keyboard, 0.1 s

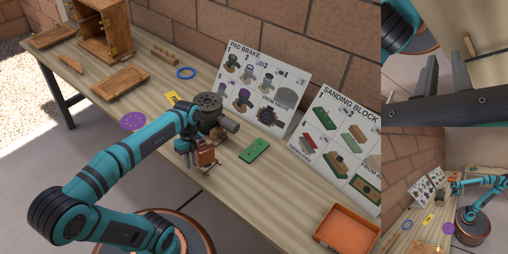R -51 1029 809, 3 96 -28, 85 13 52, 19. Base. Camera 1084, -4 71 70, 100 5 0

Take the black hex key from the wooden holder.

> d7 w1 i2 e8 l1
